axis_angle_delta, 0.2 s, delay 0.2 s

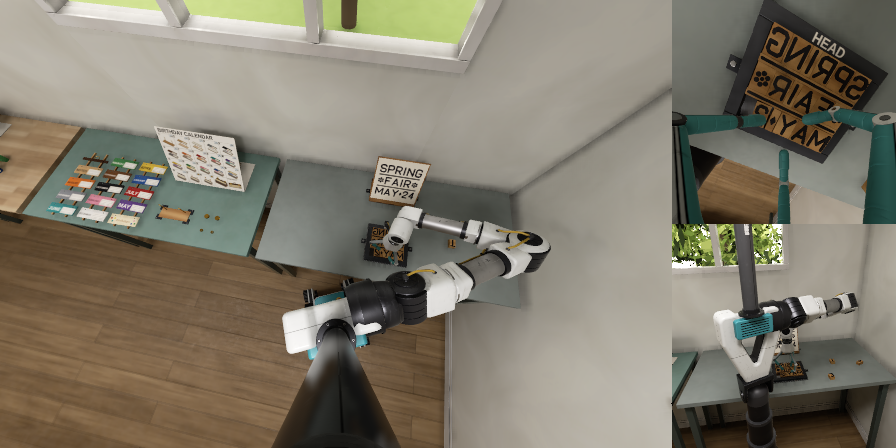R 241 -322 49, -1 -2 -100, -47 -88 2, 58, tips 0 -35 180, 31 17 180, -31 18 180. Base. Camera 31 -24 1121, 35 -8 -93, -24 -97 0

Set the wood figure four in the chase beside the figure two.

position: -3.0 -11.3 0.0; rotation: 0.03 0.00 -1.00 14.1; gripper: 5.7; thumb: 0.0 0.0 0.0; index: 0.0 0.0 0.0; middle: 0.0 0.0 0.0
base: 0.0 0.0 0.0
